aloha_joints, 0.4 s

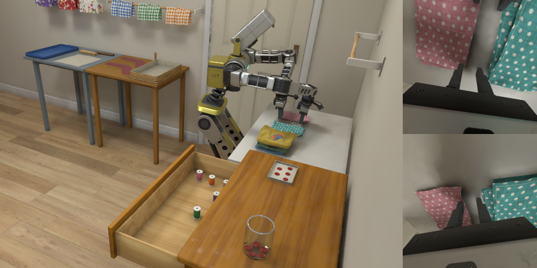R joints 95 24 -109 84 -75 67 63, 479 -65 794, -6 17 -98, -14 -98 -16, 30. L joints 99 -2 -110 98 -89 78 -90, 353 -44 795, 10 15 -98, -13 -98 -16, 30. Torso joints 309. Base. Camera 334 -2033 1644, -21 86 -46, 96 26 5
[1.722, -0.027, -1.916, 1.711, -1.549, 1.367, -1.569, 0.28, 1.655, 0.417, -1.907, 1.465, -1.305, 1.168, 1.104, 0.27, 0.309, 0.000, 0.000, 0.000]

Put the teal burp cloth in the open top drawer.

[1.727, -0.016, -1.901, 1.720, -1.543, 1.359, -1.571, 0.28, 1.681, 0.410, -1.927, 1.467, -1.289, 1.178, 1.107, 0.27, 0.310, 0.000, 0.000, 0.000]
